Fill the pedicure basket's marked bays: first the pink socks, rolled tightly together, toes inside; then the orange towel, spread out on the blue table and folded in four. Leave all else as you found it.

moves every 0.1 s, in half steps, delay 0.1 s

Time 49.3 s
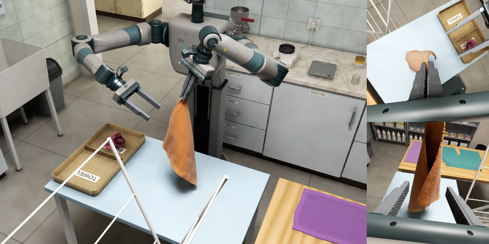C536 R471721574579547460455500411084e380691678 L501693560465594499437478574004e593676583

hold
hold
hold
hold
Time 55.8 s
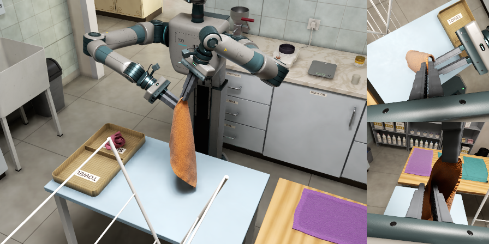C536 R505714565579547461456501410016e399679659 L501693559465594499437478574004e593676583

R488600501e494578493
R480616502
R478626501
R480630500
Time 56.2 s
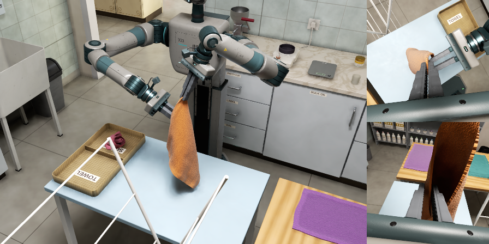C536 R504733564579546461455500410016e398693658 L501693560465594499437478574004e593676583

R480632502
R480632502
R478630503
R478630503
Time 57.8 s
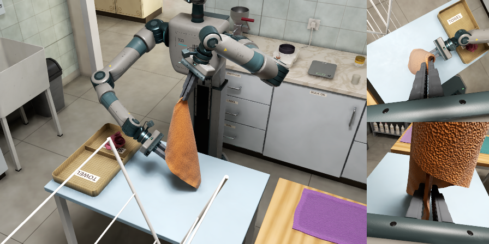C536 R496783564579546461455500410016e401732663 L501693559465594499437478574004e593676583

R499496504
hold
hold
R499496504
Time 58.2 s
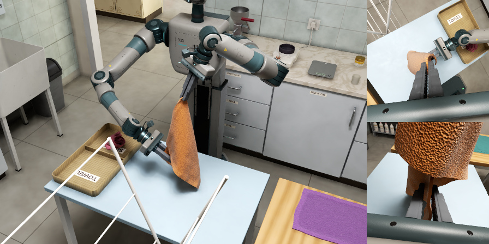C536 R496783564579546461455500410016e401732663 L501693559465594499437478574004e593676583

hold
hold
hold
hold
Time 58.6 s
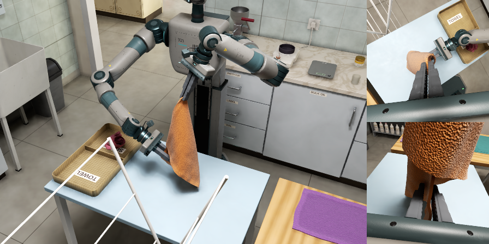C536 R496783564579546461455500410016e401732663 L501693559465594499437478574004e593676583

hold
hold
hold
hold
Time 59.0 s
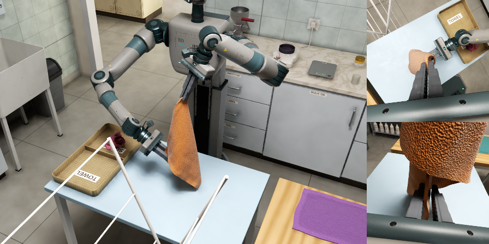C536 R496783564579546461455500410016e401732663 L501693559465594499437478574004e593676583

hold
hold
hold
hold
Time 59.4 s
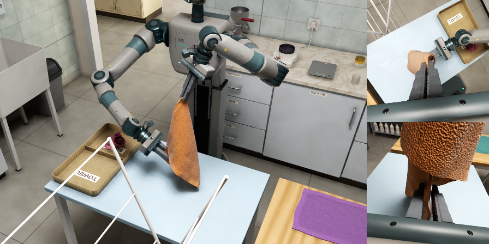C536 R496783564579546461455500410016e401732663 L501693559465594499437478574004e593676583

hold
hold
hold
hold
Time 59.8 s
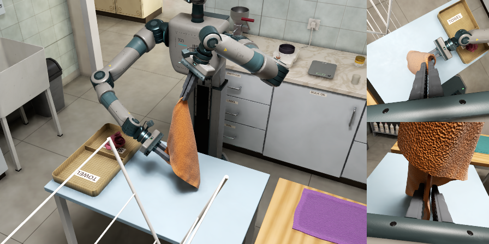C536 R496783564579546461455500410016e401732663 L501693559465594499437478574004e593676583

hold
hold
hold
hold
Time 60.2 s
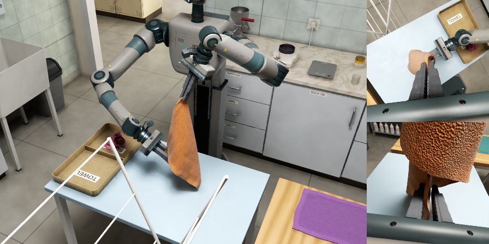C536 R496783564579546461455500410016e401732663 L501693559465594499437478574004e593676583

hold
hold
hold
hold
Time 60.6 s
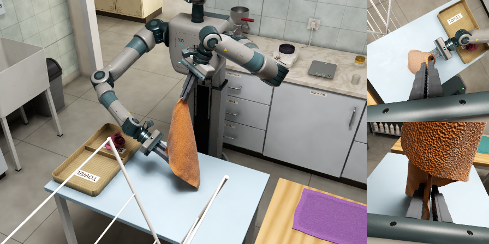C536 R496783564579546461455500410016e401732663 L501693559465594499437478574004e593676583

hold
hold
hold
hold
hold
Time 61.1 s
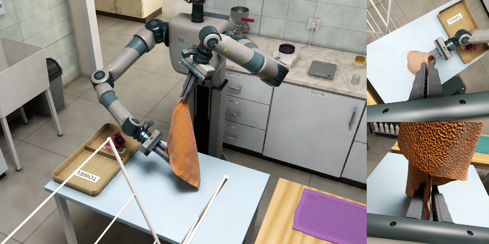C536 R496783564579546461455500410016e401732663 L501693559465594499437478574004e593676583

hold
hold
hold
hold
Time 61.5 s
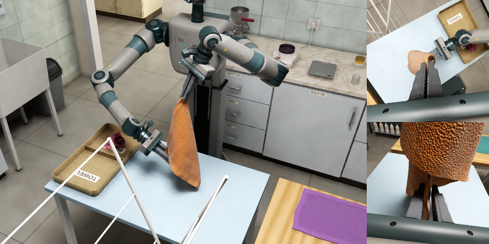C536 R496783564579546461455500410016e401732663 L501693559465594499437478574004e593676583

hold
R497498505
R482496512
R464494520e477494517
R451492527e467494528
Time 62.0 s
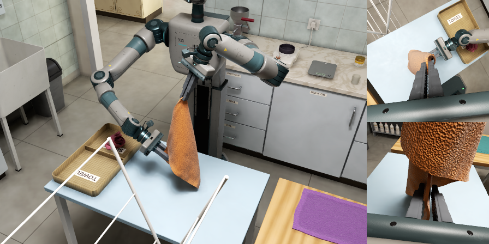C536 R495783565579546461455500410016e399732664 L501693559465594499437478574004e593676583

R445492531500500500497
R449492530
R458494524500500500495
R473496516
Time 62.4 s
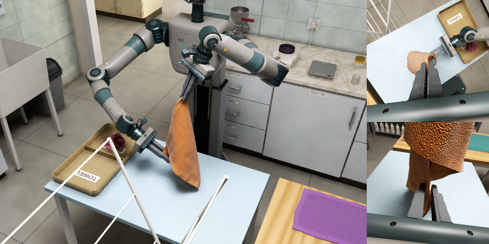C536 R486782569579547461455500411007e393730669 L501693560465594499437478574004e593676583

R488498509500500500495
hold
R502498502
R502500502
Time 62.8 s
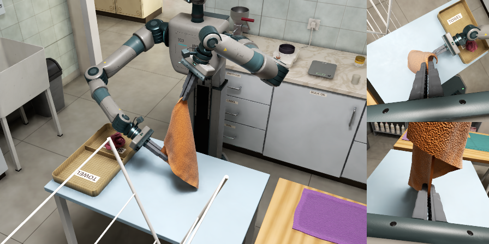C536 R484782570579547461455500411003e392730670 L501693560465594499437478574004e593676583

R505496497498500502500 L500500500502498502500
R516482470499502515500 L503518479510478506500
R520462444502506528500 L510540453521456510500e518528498
R494446438503508540500 L515558431527438512500
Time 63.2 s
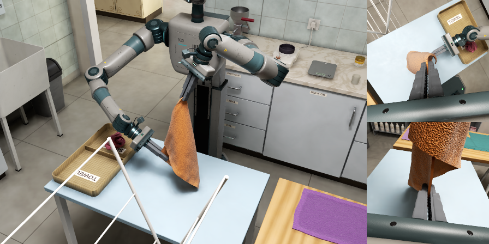C536 R485781568578549460455499411003e395725666 L501695558464593499433475570004e594678583

R456436448502510545500 L519566420532430513500
R418432463502510547500 L517568420532426513500
R400428473502510547500 L513566421532426513500
R394428477502510547500 L511566422532424513500
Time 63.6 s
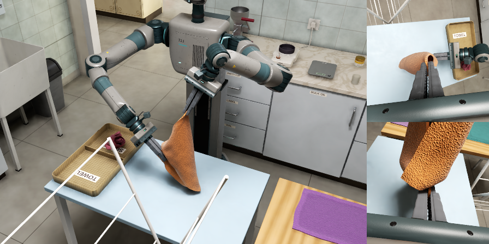C536 R481773559564564458452490413003e397706659 L504704547458591501417461540004e598683583

R396428476502510547500 L515566419532426513500
R398428474502510547500e532376489 L518568416532426513500e509538502
R398426474502510547500e539386489 L518568416532426513500e506534499
R396424474502510547500e541400491 L517566418532424513500
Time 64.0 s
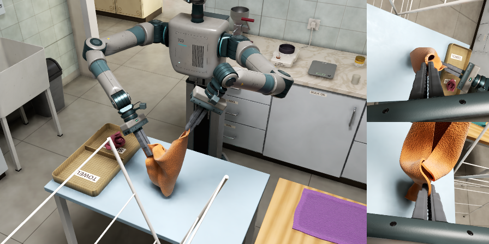C536 R465762555544578456452480415003e399684658 L506715533452587498413452496004e600690583

R394424477502510547500 L517566418532424513500
R394424477502510547500 L517566418532424513500
R394422477500510547500 L516568416532426513500
R396422476501510549500 L516568416532426513500
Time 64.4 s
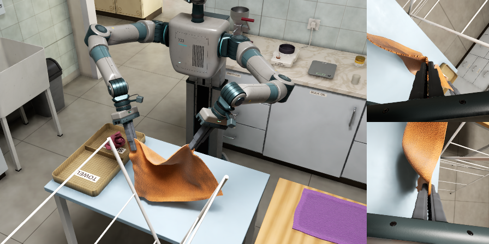C536 R446749550518588456455467417003e406665658 L509728518447584492430451448004e601697583

R399424480502510545500 L517564420530430514500
R427444486502508534500 L512544444521448510500
R458466495 L508524470512470506500
hold
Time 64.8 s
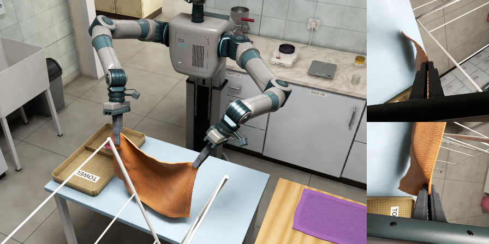C536 R433739546497590456459459419003e412659657 L512737506445582487455457422004e599701582

hold
hold
hold
R500498502
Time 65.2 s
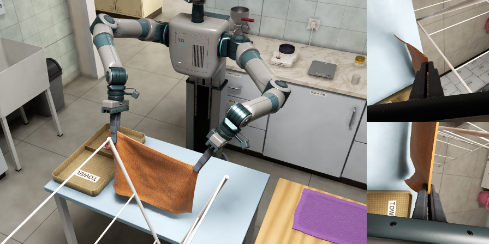C536 R431737546493590456459458419003e413657656 L512738505445582485459458419004e599701582

hold
hold
hold
hold
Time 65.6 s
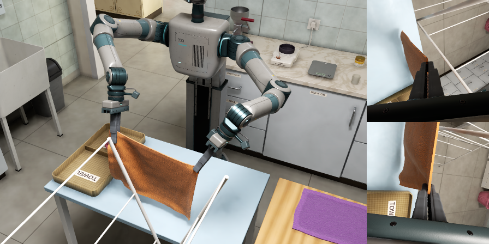C536 R431738546493590456459458419003e413658656 L512738505445582485459458419004e599701582

hold
hold
hold
hold
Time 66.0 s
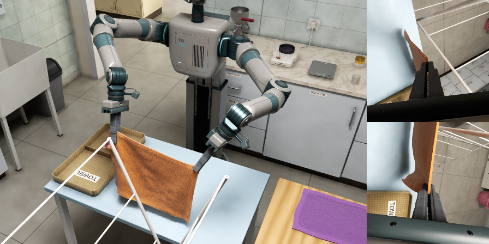C536 R431738546493590456459458419003e413658656 L512738505445582485459458419004e599701582

hold
hold
hold
hold
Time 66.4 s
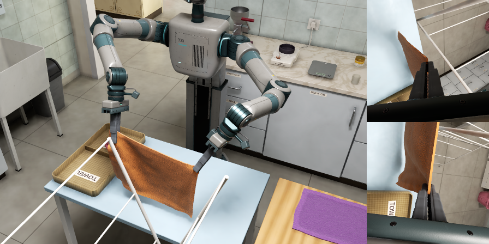C536 R431738546493590456459458419003e413658656 L512738505445582485459458419004e599701582

hold
hold
hold
hold
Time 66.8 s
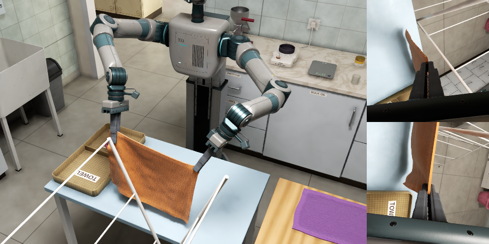C536 R431738546493590456459458419003e413658656 L512738505445582485459458419004e599701582

hold
hold
hold
hold
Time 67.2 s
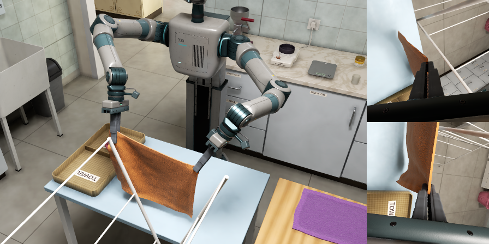C536 R431738546493590456459458419003e413658656 L512738505445582485459458419004e599701582

hold
hold
hold
hold
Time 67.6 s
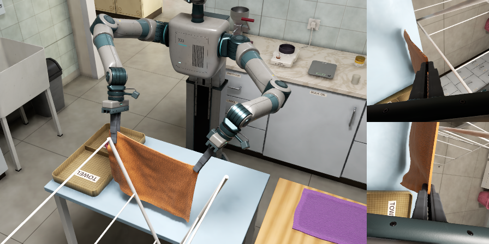C536 R431738546493590456459458419003e413658656 L512738505445582485459458419004e599701582

hold
hold
hold
hold
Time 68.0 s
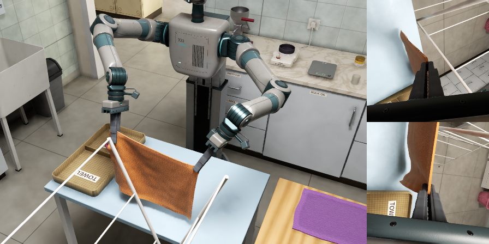C536 R431738546493590456459458419003e413658656 L512738505445582485459458419004e599701582

hold
hold
hold
hold
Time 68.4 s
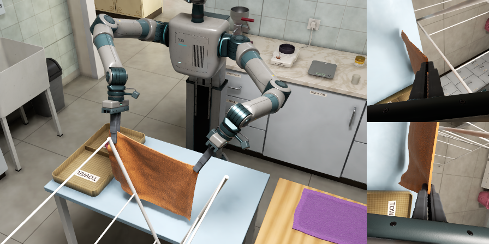C536 R431738546493590456459458419003e413658656 L512738505445582485459458419004e599701582

hold
hold
hold
hold
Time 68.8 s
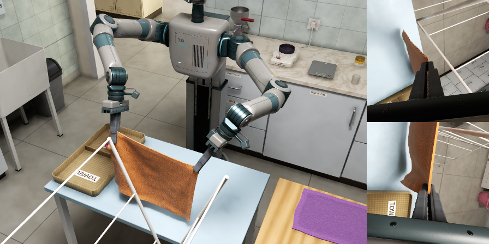C536 R431738546493590456459458419003e413658656 L512738505445582485459458419004e599701582

hold
hold
hold
hold
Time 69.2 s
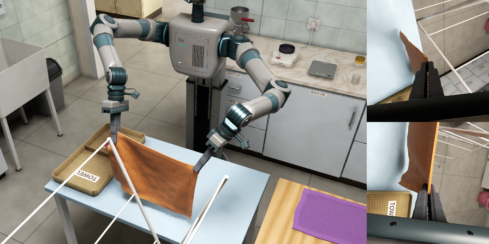C536 R431738546493590456459458419003e413658656 L512738505445582485459458419004e599701582

hold
hold
hold
hold
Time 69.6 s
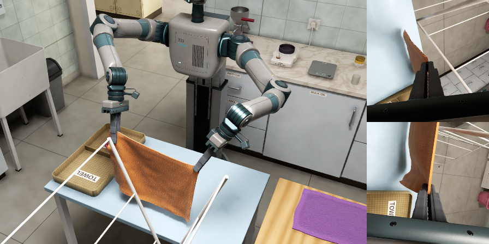C536 R431738546493590456459458419003e413658656 L512738505445582485459458419004e599701582

hold
hold
hold
hold
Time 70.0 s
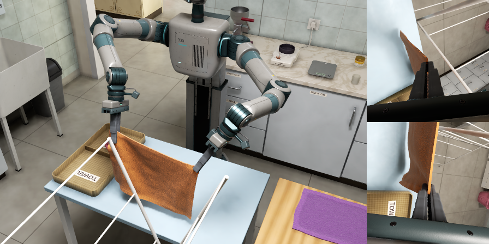C536 R431738546493590456459458419003e413658656 L512738505445582485459458419004e599701582

hold
hold
hold
hold
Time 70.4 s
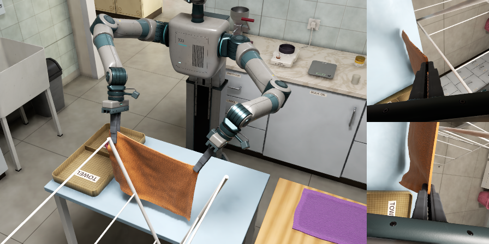C536 R431738546493590456459458419003e413658656 L512738505445582485459458419004e599701582

hold
hold
hold
hold
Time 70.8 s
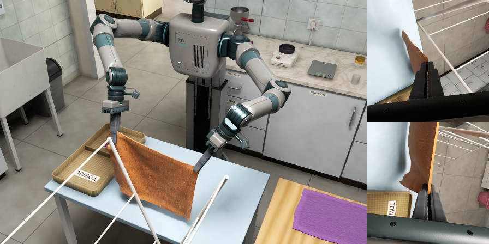C536 R431738546493590456459458419003e413658656 L512738505445582485459458419004e599701582

hold
hold
hold
hold
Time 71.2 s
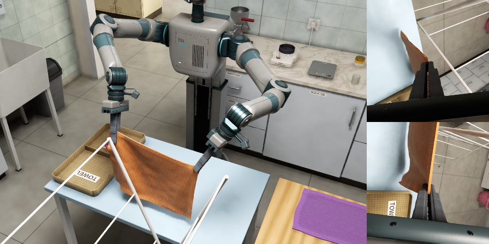C536 R431738546493590456459458419003e413658656 L512738505445582485459458419004e599701582

hold
hold
hold
hold
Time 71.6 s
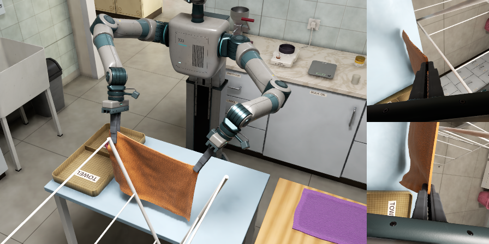C536 R431738546493590456459458419003e413658656 L512738505445582485459458419004e599701582

hold
hold
hold
hold
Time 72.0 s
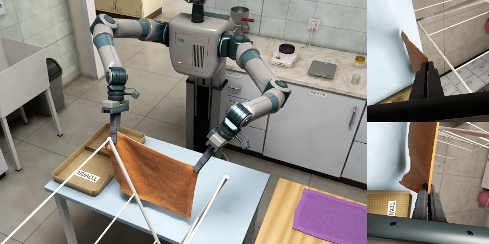C536 R431738546493590456459458419003e413658656 L512738505445582485459458419004e599701582

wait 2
R512532526 L510516526e524506507
R523566548 L524536550e555522516
R533594566e471522509 L534552570500498498500e579530521
R537602574e467532509 L538558578
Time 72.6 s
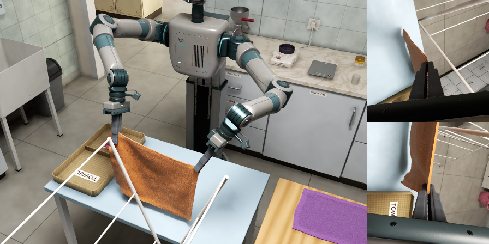C536 R433744550493590456459457419003e411657658 L514742509445582485459458419004e607703585

R540604579500500498500e461548507 L539562582
R542602585e462548506 L540568587
R545598592e459558507 L544576595
R550594597e464556506 L549584602
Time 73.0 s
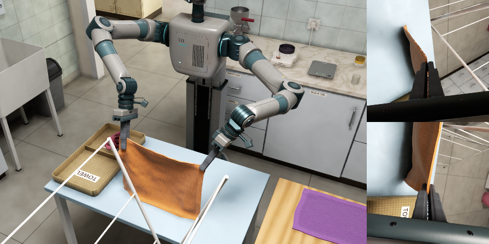C536 R438758560493590456459457419003e406662659 L519751519446582484460458419004e617707589

R550596597503498497500e473558500 L550596604504500499500
R550600595505498497500e484556493 L550604606508500498500
R546604594507500494500e492554490 L550612604509502496500
R545608592507500494500 L549616602509502496500
